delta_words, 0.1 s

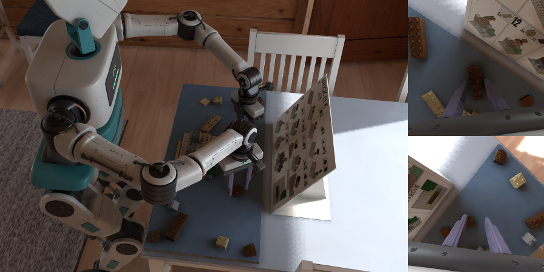R 114 1139 841, 0 100 0, -91 0 -41, 46. L 158 1178 1119, 0 100 0, 55 0 -83, 45. Base. Camera 1224, 1 73 68, 100 -1 0

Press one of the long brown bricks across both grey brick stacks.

R right 0 L down 6 tipaway 0 B500500500
